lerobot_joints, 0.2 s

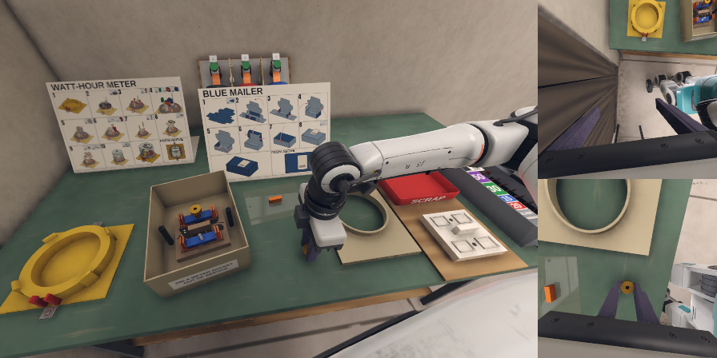R joints 87 55 -97 132 -98 84 0, 327 -195 35, 0 0 -100, -98 21 0, 29. L joints 150 -8 74 97 27 98 76, 138 507 412, 0 0 -100, 0 -100 0, 128. Torso joints 375. Base. Head -20 44. Camera 147 -28 488, 68 -25 -69, -34 -94 0
{"right_j1.pos": 87.4, "right_j2.pos": 54.9, "right_j3.pos": -97.4, "right_j4.pos": 132.2, "right_j5.pos": -97.7, "right_j6.pos": 83.8, "right_j7.pos": -0.1, "right_grip.pos": 23, "left_j1.pos": 149.7, "left_j2.pos": -7.7, "left_j3.pos": 73.5, "left_j4.pos": 97.1, "left_j5.pos": 27.1, "left_j6.pos": 98.4, "left_j7.pos": 76.0, "left_grip.pos": 100, "t1.pos": 374.9, "forward.pos": 0.0, "left.pos": 0.0, "turn_left.pos": 0.0, "pan.pos": -20.1, "tilt.pos": 44.0}

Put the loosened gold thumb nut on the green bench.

{"right_j1.pos": 87.4, "right_j2.pos": 54.9, "right_j3.pos": -97.3, "right_j4.pos": 132.3, "right_j5.pos": -97.7, "right_j6.pos": 83.8, "right_j7.pos": 0.1, "right_grip.pos": 34, "left_j1.pos": 149.7, "left_j2.pos": -7.7, "left_j3.pos": 73.5, "left_j4.pos": 97.0, "left_j5.pos": 27.1, "left_j6.pos": 98.4, "left_j7.pos": 76.0, "left_grip.pos": 100, "t1.pos": 374.7, "forward.pos": 0.0, "left.pos": 0.0, "turn_left.pos": 0.0, "pan.pos": -20.1, "tilt.pos": 44.0}
